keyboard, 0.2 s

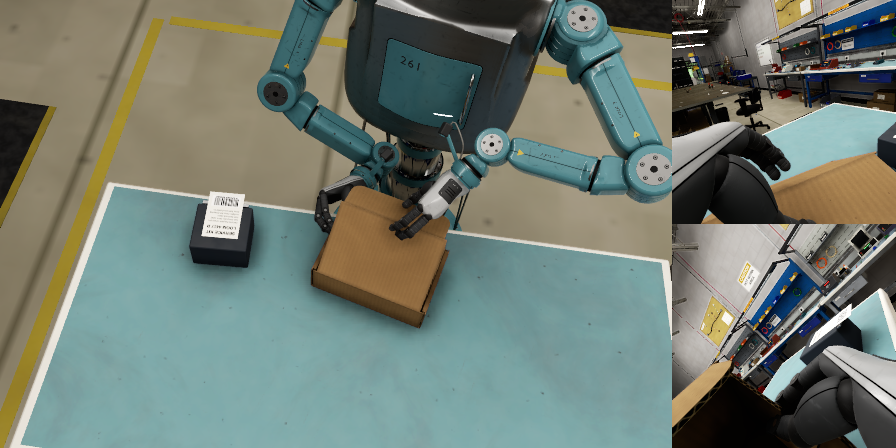R 65 1274 778, -1 -2 -100, -100 -1 1, 0, tips 14 40 124, 19 53 125, 4 55 125. L 195 1185 752, -56 83 7, 38 18 91, 58, tips 17 -11 124, 21 -84 125, 4 -84 125. Base. Camera 1365, 4 85 52, 100 -5 0

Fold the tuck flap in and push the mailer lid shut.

L> a3 f13 s5 z5 thumb -1 1 1
